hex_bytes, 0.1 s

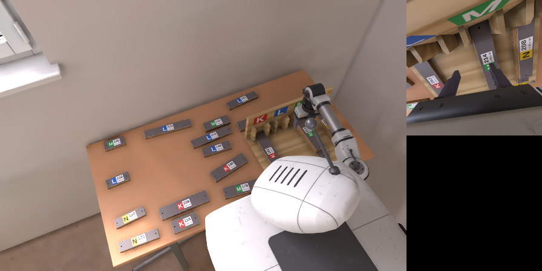R 417 1200 821, 0 100 0, 96 0 28, 66. Base. Camera 1322, -4 84 54, 100 5 0

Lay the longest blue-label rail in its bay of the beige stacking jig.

8487287407FD7FE87F738800800800
